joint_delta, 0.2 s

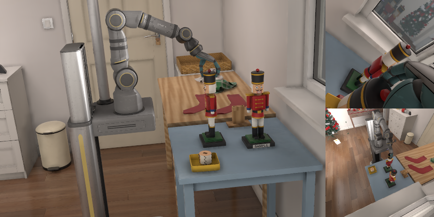R joints -8 -11 -4 125 -22 32 33, 445 5 337, -1 0 -100, 97 -25 -1, 49, tips 14 9 104, 19 71 105, 3 71 105. Torso joints 581. Base. Camera 138 -1852 822, 4 95 -32, 99 -7 -8

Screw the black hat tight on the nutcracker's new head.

R545561625438326683946485t500522496i499485498m500490498 B500500500
